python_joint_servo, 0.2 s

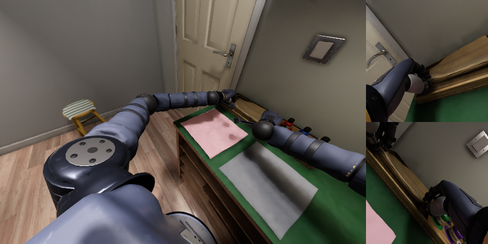R joints 87 6 -109 76 -161 68 -88, 706 32 36, 51 -14 -85, 86 12 50, 5, tips 15 41 123, 21 59 125, 4 64 125, -12 61 122, -27 67 109. L joints 66 43 -76 78 20 -28 65, 760 239 35, 51 -13 -85, -85 6 -53, 2, tips 16 -42 123, 21 -61 125, 4 -57 125, -13 -58 122, -27 -59 110. Torso joints 576. Base. Camera 111 54 489, 52 47 -72, 67 -74 0
right.servo_j([1.524, 0.096, -1.904, 1.325, -2.815, 1.179, -1.544])
right.gripper.move(0.005)
right.move_thumb(0.015, 0.041, 0.123)
right.move_index(0.021, 0.059, 0.125)
right.move_middle(0.004, 0.064, 0.125)
right.move_ring(-0.012, 0.061, 0.122)
right.move_little(-0.027, 0.067, 0.109)
left.servo_j([1.160, 0.759, -1.319, 1.358, 0.345, -0.489, 1.135])
left.gripper.move(0.002)
left.move_thumb(0.016, -0.042, 0.123)
left.move_index(0.021, -0.061, 0.125)
left.move_middle(0.004, -0.057, 0.125)
left.move_ring(-0.013, -0.058, 0.122)
left.move_little(-0.027, -0.059, 0.110)
torso.move(0.576)
base.move(0.000, 0.000, 0.000)

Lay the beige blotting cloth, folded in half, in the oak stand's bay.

right.servo_j([1.550, 0.107, -1.893, 1.403, -2.799, 1.238, -1.540])
right.gripper.move(0.015)
right.move_thumb(0.015, 0.031, 0.124)
right.move_index(0.021, 0.061, 0.125)
right.move_middle(0.004, 0.062, 0.125)
right.move_ring(-0.012, 0.062, 0.122)
right.move_little(-0.027, 0.065, 0.109)
left.servo_j([1.162, 0.816, -1.308, 1.455, 0.357, -0.531, 1.137])
left.gripper.move(0.015)
left.move_thumb(0.015, -0.031, 0.125)
left.move_middle(0.004, -0.062, 0.126)
left.move_ring(-0.013, -0.061, 0.122)
left.move_little(-0.027, -0.064, 0.110)
